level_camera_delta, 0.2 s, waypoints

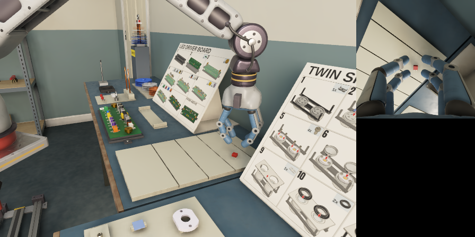R 164 281 569, 3 100 4, 88 -1 -48, 25, tips 18 -21 146, 18 21 146, -18 20 147, -18 -20 147. Base. Camera 339, 0 37 93, 100 0 0

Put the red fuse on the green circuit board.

R501503497499513501501t500500500i500501500m500500500r500500500
